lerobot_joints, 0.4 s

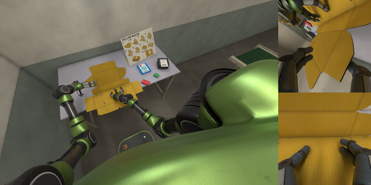R joints -22 0 87 37 -32 65, 620 -19 21, 85 -5 -53, 0 -100 9, 79, tips 0 -49 146, 12 48 147, -12 48 146. L joints 9 19 90 31 -68 -120, 678 135 182, 27 -88 -40, 74 45 -49, 63, tips 0 42 146, 12 -38 146, -12 -38 146. Torso joints 612. Base. Camera 91 -27 821, 45 -21 -87, -42 -91 0
{"right_j1.pos": -22.1, "right_j2.pos": 0.1, "right_j3.pos": 87.1, "right_j4.pos": 36.8, "right_j5.pos": -31.6, "right_j6.pos": 65.3, "right_grip.pos": 63, "right_thumb_x.pos": 0.0, "right_thumb_y.pos": -48.6, "right_thumb_z.pos": 145.6, "right_index_x.pos": 11.5, "right_index_y.pos": 47.9, "right_index_z.pos": 146.6, "right_middle_x.pos": -11.5, "right_middle_y.pos": 47.9, "right_middle_z.pos": 146.4, "left_j1.pos": 9.0, "left_j2.pos": 18.6, "left_j3.pos": 90.4, "left_j4.pos": 31.4, "left_j5.pos": -67.7, "left_j6.pos": -120.3, "left_grip.pos": 50, "left_thumb_x.pos": 0.0, "left_thumb_y.pos": 41.7, "left_thumb_z.pos": 145.6, "left_index_x.pos": 11.5, "left_index_y.pos": -38.2, "left_index_z.pos": 146.5, "left_middle_x.pos": -11.5, "left_middle_y.pos": -38.2, "left_middle_z.pos": 146.5, "t1.pos": 611.7, "forward.pos": 0.0, "left.pos": 0.0, "turn_left.pos": 0.0}

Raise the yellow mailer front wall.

{"right_j1.pos": -22.3, "right_j2.pos": 0.6, "right_j3.pos": 85.4, "right_j4.pos": 35.4, "right_j5.pos": -31.6, "right_j6.pos": 66.3, "right_grip.pos": 65, "right_thumb_x.pos": 0.0, "right_thumb_y.pos": -51.1, "right_thumb_z.pos": 145.5, "right_index_x.pos": 11.5, "right_index_y.pos": 48.5, "right_index_z.pos": 146.6, "right_middle_x.pos": -11.5, "right_middle_y.pos": 47.4, "right_middle_z.pos": 147.2, "left_j1.pos": 11.2, "left_j2.pos": 2.4, "left_j3.pos": 109.1, "left_j4.pos": 38.6, "left_j5.pos": -64.1, "left_j6.pos": -155.0, "left_grip.pos": 46, "left_thumb_x.pos": 0.0, "left_thumb_y.pos": 36.7, "left_thumb_z.pos": 144.6, "left_index_x.pos": 11.5, "left_index_y.pos": -38.8, "left_index_z.pos": 146.5, "left_middle_x.pos": -11.5, "left_middle_y.pos": -37.7, "left_middle_z.pos": 147.0, "t1.pos": 610.9, "forward.pos": -0.1, "left.pos": 0.0, "turn_left.pos": 0.0}
